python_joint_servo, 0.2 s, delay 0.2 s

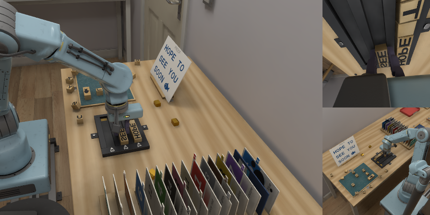R joints 70 29 69 126 -53 58 -83, 419 -106 20, 0 -1 -100, 100 1 0, 23. Torso joints 372. Camera 302 -829 632, 27 77 -58, 95 -30 5
arm.servo_j([1.220, 0.513, 1.205, 2.201, -0.927, 1.005, -1.441])
arm.gripper.move(0.023)
torso.move(0.372)

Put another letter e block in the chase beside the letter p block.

arm.servo_j([1.218, 0.514, 1.204, 2.202, -0.928, 1.003, -1.439])
arm.gripper.move(0.038)
